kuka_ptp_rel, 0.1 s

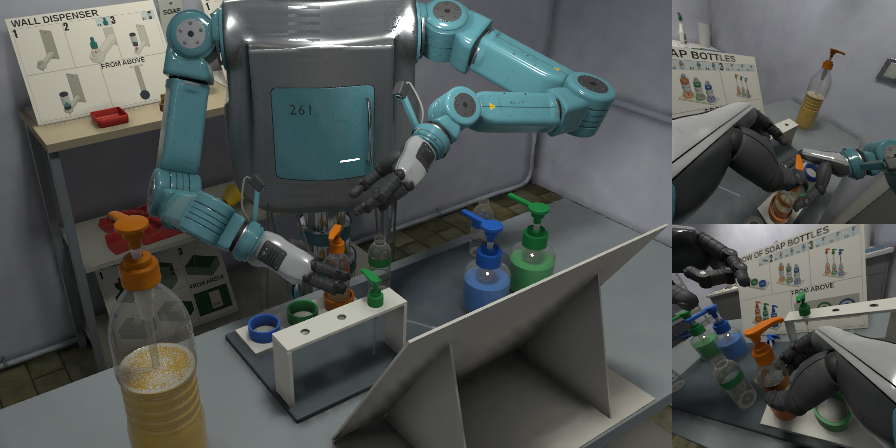R joints 31 12 -21 94 68 -72 18, 471 0 83, -40 72 -57, 89 46 -5, 31, tips 15 23 124, 24 69 126, 6 69 125. L joints 66 52 -69 130 37 -45 109, 465 42 211, 4 -82 -56, -100 -4 0, 27, tips 15 -18 125, 15 -76 125, 6 -43 72. Torso joints 311. Base. Camera 1445 -40 707, -88 4 -48, 6 100 -2

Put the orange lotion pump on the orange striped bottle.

R: PTP_REL {A1 -0.04, A2 -0.01, A3 -0.01, A4 -0.07, A5 0.00, A6 0.05, A7 -0.08}
R: GRIP(16.3)
L: PTP_REL {A1 0.96, A2 0.20, A3 -0.58, A4 0.13, A5 0.32, A6 0.04, A7 0.42}
L: GRIP(28.1)
L: SET_middle({middle_x 0.6, middle_y 0.2, middle_z 1.2})
